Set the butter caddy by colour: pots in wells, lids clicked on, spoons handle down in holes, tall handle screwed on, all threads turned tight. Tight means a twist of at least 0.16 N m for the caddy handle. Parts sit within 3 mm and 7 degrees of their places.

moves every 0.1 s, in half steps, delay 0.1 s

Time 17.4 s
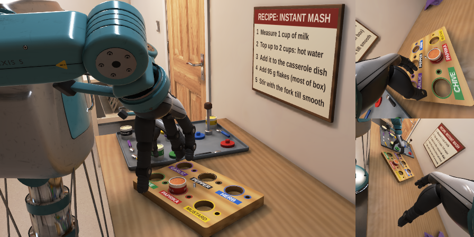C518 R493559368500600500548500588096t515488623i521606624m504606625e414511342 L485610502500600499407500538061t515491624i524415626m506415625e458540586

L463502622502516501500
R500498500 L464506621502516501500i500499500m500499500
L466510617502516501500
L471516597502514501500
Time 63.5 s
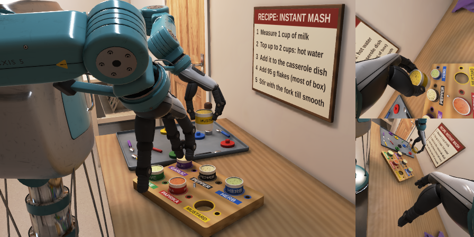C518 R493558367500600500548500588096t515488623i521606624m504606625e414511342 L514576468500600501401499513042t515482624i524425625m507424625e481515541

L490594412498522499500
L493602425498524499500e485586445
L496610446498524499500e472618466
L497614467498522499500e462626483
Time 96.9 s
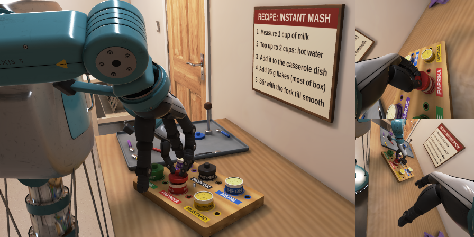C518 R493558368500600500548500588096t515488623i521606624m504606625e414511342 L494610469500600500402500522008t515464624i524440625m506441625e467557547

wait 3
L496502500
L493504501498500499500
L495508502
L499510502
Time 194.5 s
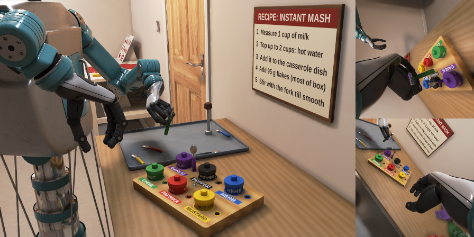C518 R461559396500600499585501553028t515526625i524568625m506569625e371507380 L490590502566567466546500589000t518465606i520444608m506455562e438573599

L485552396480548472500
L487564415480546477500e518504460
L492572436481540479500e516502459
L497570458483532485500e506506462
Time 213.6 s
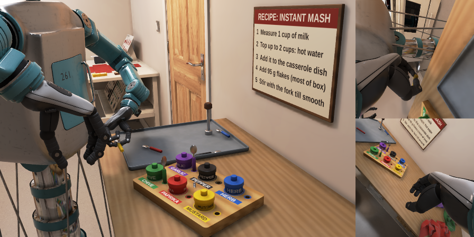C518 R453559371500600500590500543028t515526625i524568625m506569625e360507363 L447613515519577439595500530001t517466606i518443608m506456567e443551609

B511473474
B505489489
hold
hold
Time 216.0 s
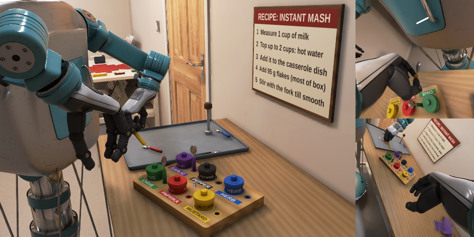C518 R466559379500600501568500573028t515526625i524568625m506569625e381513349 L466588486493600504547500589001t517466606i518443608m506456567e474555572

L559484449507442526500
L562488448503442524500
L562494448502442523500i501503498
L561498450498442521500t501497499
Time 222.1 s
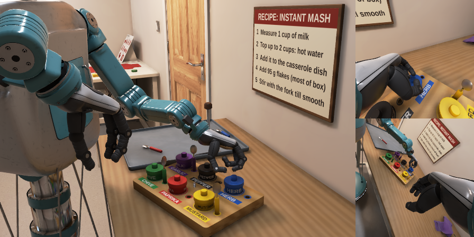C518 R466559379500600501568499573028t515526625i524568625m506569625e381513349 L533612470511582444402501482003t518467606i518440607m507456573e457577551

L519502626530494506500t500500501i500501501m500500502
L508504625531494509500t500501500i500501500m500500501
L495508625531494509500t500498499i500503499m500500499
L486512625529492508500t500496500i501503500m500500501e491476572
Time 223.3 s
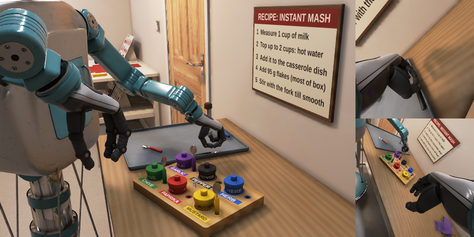C518 R466559379500600501568500573028t515526625i524568625m506569625e381513349 L525626537500600499404500470000t518460607i519448608m506457574e450569582

Lt500499498i500503498m500500499
Lt500498498i501504498m500500497
hold
Lm500500497
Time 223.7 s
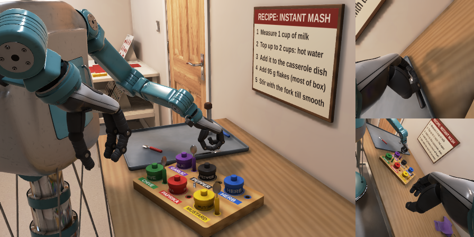C518 R466559379500600501568500573028t515526625i524568625m506569625e381513349 L525627537500600500405500470000t518460606i519449608m506457572e450569582

Lm500500497
hold
hold
L502514501m500499499
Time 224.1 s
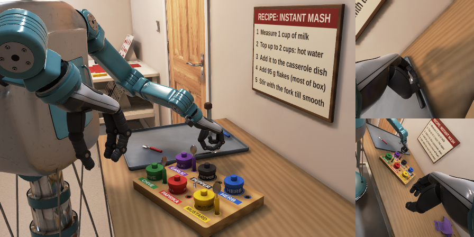C518 R466559379500600501568500573028t515526625i524568625m506569625e381513349 L525627537500600500405500470000t518460606i519449608m506457569e450569582

L502528501500502500500
L500530500t500498499i500502498
L499524502
L495512509t500499499e498496508
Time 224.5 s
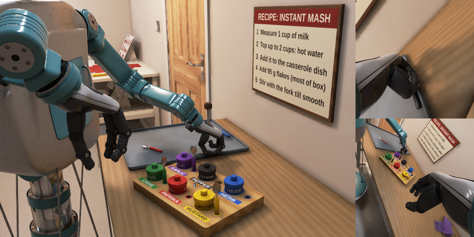C518 R466559379500600501568500573028t515526625i524568625m506569625e381513349 L525632537500600500404500471000t518460606i519449608m506456568e449570581

L492504521
L489502530t500496498i501504498
L490502533t500494497i501506497m500500498
L489502530t500493497m500500497
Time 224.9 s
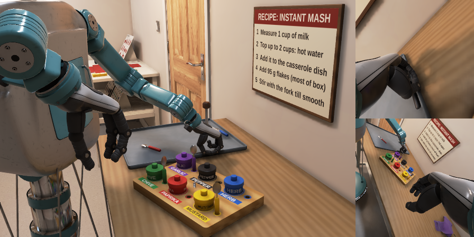C518 R466559379500600501568500573028t515526625i524568625m506569625e381513349 L524632542500600500404500471000t518460606i519449607m506456568e448568585

L490502529i501506497m500500497
L491502531m500500497
L491502531
L488504532m500499498
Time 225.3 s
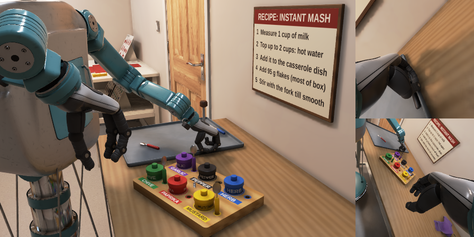C518 R466559379500600501568499573028t515526625i524568625m506569625e381513349 L522632548500600500404500471000t518460606i519449607m507456564e445566589

L488502528
L493502519
hold
hold
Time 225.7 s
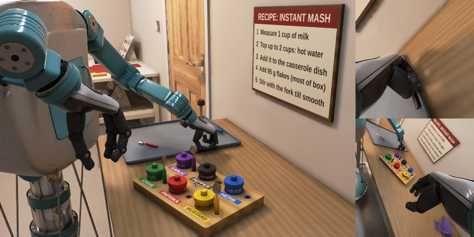C518 R466559379500600501568500573028t515526625i524568625m506569625e381513349 L521632551500600500404500471000t518460606i519449607m507455563e444564591

Lt500498499i500502499m500500499
Lt500499499i501501499m500501501
Lm500501503
Li500501499m500501504
hold
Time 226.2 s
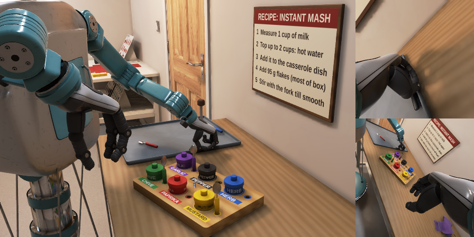C518 R466559379500600501568500573028t515526625i524568625m506569625e381513349 L521632551500600500404500471000t518460606i520449607m507456565e444564591

Lm500500502
hold
Lt500497498i501504498m500500501
Lt500495497i502506497m500500499
L499500502t500497498i501503498m500500497
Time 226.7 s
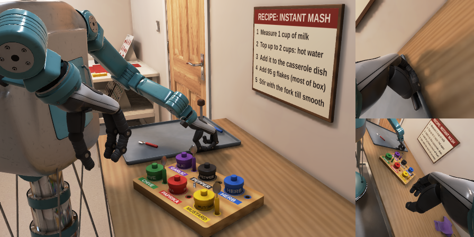C518 R466559379500600501568500573028t515526625i524568625m506569625e381513349 L521632551500600500404500471000t519460605i520448607m507456567e444564591

L500486500500510500500t499500500i499501500
L501470498500522500500m500500499
L502470496500538500500t500501500i500499500m500500503
L500482500500552500500t500502500i500496500m500500503
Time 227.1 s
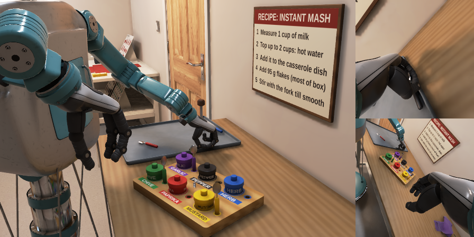C518 R466559380500600501568500573028t515526625i524568625m506569625e381513349 L521628551500600501401500486000t518461606i519448608m507456565e444560596

L498488504498560499500t500505500i499492500m500500507
L497490505498562499500t500503500i499495500m500500507
L496492507500562500500t500504501i499495500
L497494510499560502500t500504501i500496500
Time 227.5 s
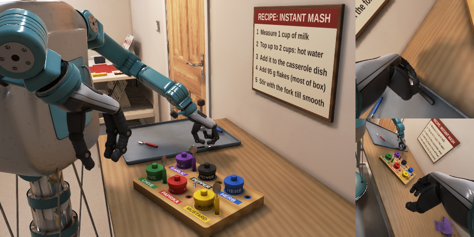C518 R466559380500600501568500573028t515526625i524568625m506569625e381513349 L520626552500600501403500525000t518464606i519442608m507456573e446549603

L497494510499558502500t500503500i499497500
L497494510498556499500t500502500i499498500e529452510
L497496510498554499500
L498498513500550500500
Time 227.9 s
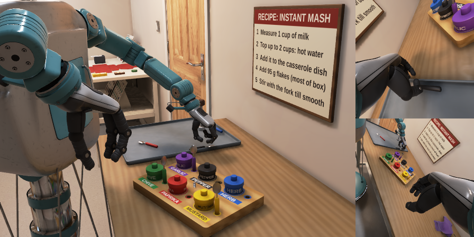C518 R466559379500600501568500573028t515526625i524568625m506569625e381513349 L520625554500600500422500562006t518468606i518438608m507456574e451539605

L495500509499550502500t500502500i500498500
L495500506499556502500
L496502507500556500500t500502500i500498500
L497510505498546499500
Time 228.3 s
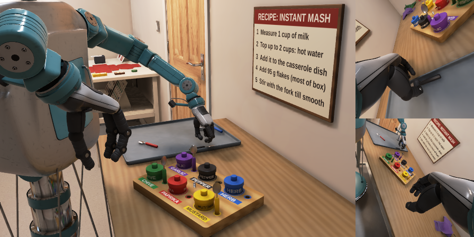C518 R466559379500600501568500573028t515526625i524568625m506569625e381513349 L519625556500600500451500587008t518469606i518436608m507456574e454542603

L496514503498532499500
L498510499500516500500
hold
hold
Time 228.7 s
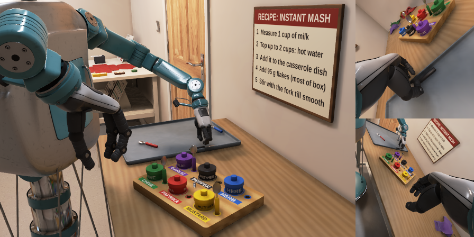C518 R466559379500600501568500573028t515526625i524568625m506569625e381513349 L518627557500600500469500595009t518470606i518435608m507456574e455545600

hold
hold
L501500503
hold
L501500503
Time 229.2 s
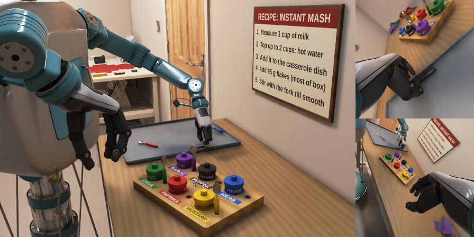C518 R466559379500600501568500573028t515526625i524568625m506569625e381513349 L519627557500600500468500595009t518470606i518435608m507456574e455544600

hold
hold
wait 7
L498518499
L496536498500498500500
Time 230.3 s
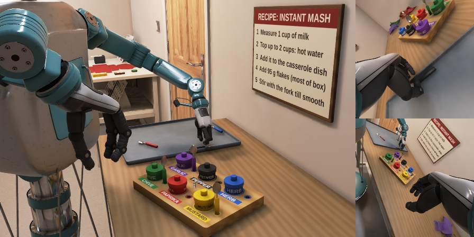C518 R466559379500600501568500573028t515526625i524568625m506569625e381513349 L519628557500600500468500595009t518470606i518435608m507456574e455545600

L496536498
L500524500
L496522503t500495500i500502502
hold
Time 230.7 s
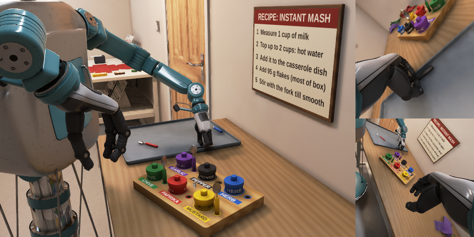C518 R465559379500600501568499573028t515526625i524568625m506569625e381513349 L519632556501600499467502594007t518469606i519438604m507456574e455548598

L496520504
Lt500498500i499501504
Lt500498500
Lt500498500
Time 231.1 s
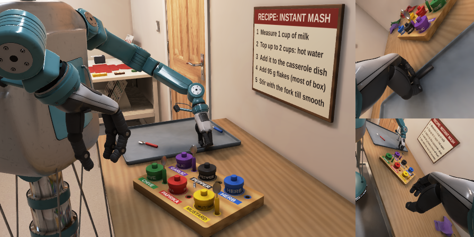C518 R465559379500600501568499573028t515526625i524568625m506569625e381513349 L519632556501600498467502594001t518465606i519441604m507456574e455548598

Lt500498500i500501504
Lt500497500
hold
Lt500498500i500501503
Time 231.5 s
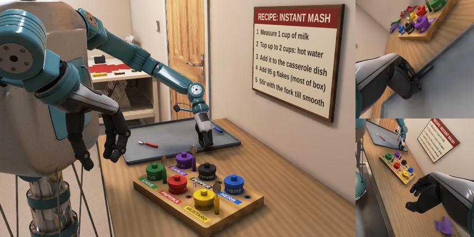C518 R465559379500600501568499573028t515526625i524568625m506569625e381513349 L519631556501600498467502594000t518462607i519441605m507456574e456548598

Lt500502500
hold
hold
Li499501503
hold
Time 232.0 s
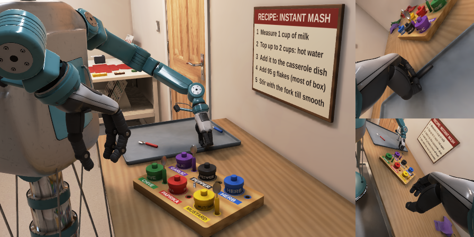C518 R465559379500600501568499573028t515526625i524568625m506569625e381513349 L519631555501600498467502594000t518464606i519442605m507456574e456548598

Lt500499499i499498502
Lt501496498i500500502m500500499
Lt501493496i500503500m500500497
Lt501492496i501505500
Lm500500497
Lt500498499i500503502m500500497
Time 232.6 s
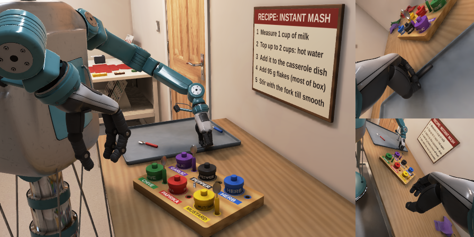C518 R466559379500600501568499573028t515526625i524568625m506569625e381513349 L519632556501600499467502594000t519457603i520444602m507456571e456548598

Lt499500501i499501503m500500497
Lt499504503i499497505m500500497
Lm500500497
Lt500501501i499498503
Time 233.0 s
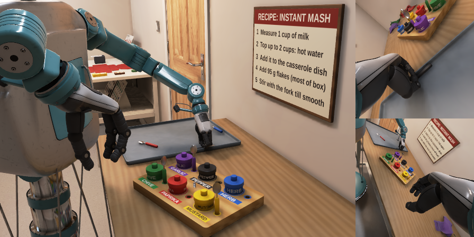C518 R465559379500600501568499573028t515526625i524568625m506569625e381513349 L519632556501600499467501594000t518458604i519444603m507456567e455548598

Lt501497499i500502502
Lt500495498i500504501m500500499
Lt500496498m500499498
hold
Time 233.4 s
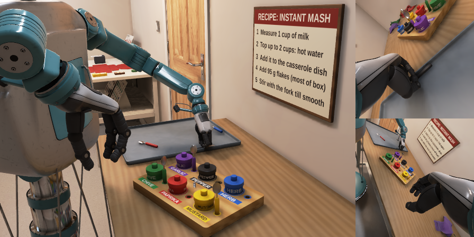C518 R466559379500600501568499573028t515526625i524568625m506569625e381513349 L519632556501600499467501594000t518457603i519445603m507456565e455548598

Lt500500501i500499503m500500497
Lt500503502i499497504m500500498
Lm500500501
Lt500501501i499499503m500501504
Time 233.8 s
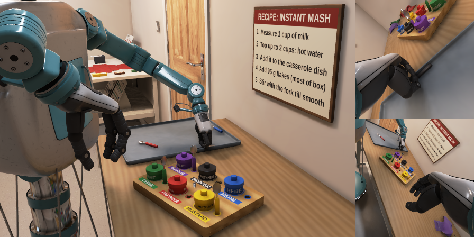C518 R465559379500600501568499573028t515526625i524568625m506569625e381513349 L519632556501600499467501594000t518458604i519444604m507455563e455548598

Lt500497499i500502502
Lt500495498i500504501m500500501
Lm500499498
Lt500498500i500502502m500500497
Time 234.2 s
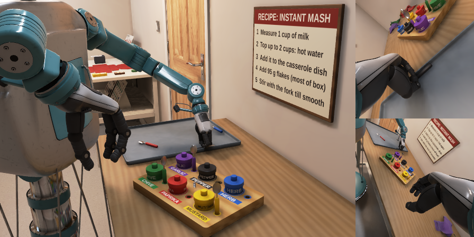C518 R466559379500600501568499573028t515526625i524568625m506569625e381513349 L519632556501600499467501594000t518457604i519445603m507456565e455548598

Lt500502502i499498504m500500497
Lm500499500
Lt500501501i499499503m500500503
Lt500497499i500502501
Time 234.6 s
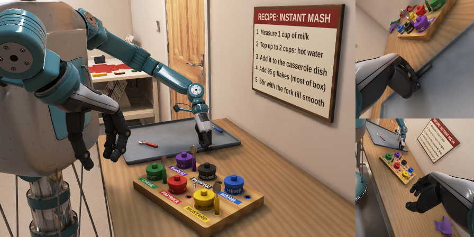C518 R465559379500600501568499573028t515526625i524568625m506569625e381513349 L519632556501600499467501594000t518458604i519445604m507455564e455548598

Lt501495498i501504500m500500501
Lm500499499
Lt501497499i500502501m500500497
Lt500502501i499498503m500500497
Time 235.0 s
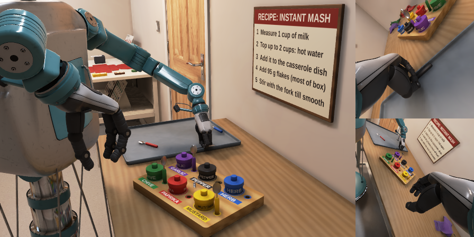C518 R466559379500600501568499573028t515526625i524568625m506569625e381513349 L519632556501600499467501594000t518457604i520445604m507455564e455548598

Lm500500499
Lm500500503
Lt500498500i499501502m500501504
Lt500495498i500503501m500500502
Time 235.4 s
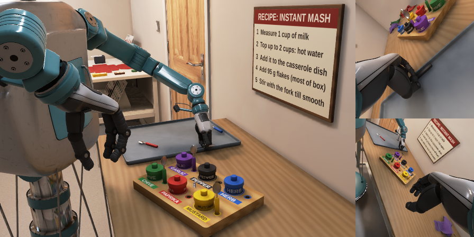C518 R465559379500600501568499573028t515526625i524568625m506569625e381513349 L519632556501600499467501594000t518458604i519445604m507456565e455548598

Lt501495498i501504501m500500499
Lt501497499i500502501m500500497
Lt500502501i499498503m500500497
Lt500502502m500499500
